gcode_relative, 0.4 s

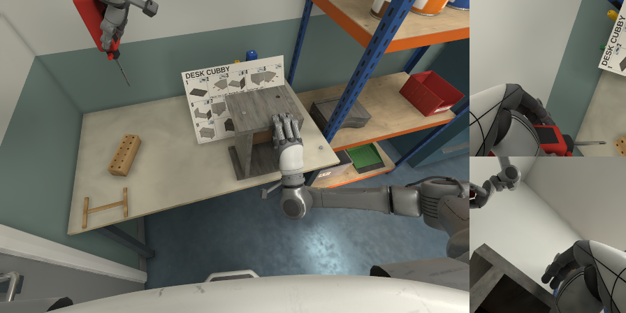R 545 -165 1092, 100 10 1, -1 0 100, 46, tips 13 19 134, 25 81 135, 7 82 135, -11 82 131. L 664 238 1304, 1 53 -85, -100 5 2, 35, tips 14 -24 134, 25 -76 136, 7 -76 135, -11 -75 131. Base. Head -5 56. Camera 128 -7 1573, 55 -5 -83, -9 -100 0

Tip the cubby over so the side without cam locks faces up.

T1 G91 G1 X-31.6 Y-3.4 Z0.4
T2 G91 G1 X-0.4 Y-0.1 Z0.2 A0.0 B0.0 C0.0 S20.3
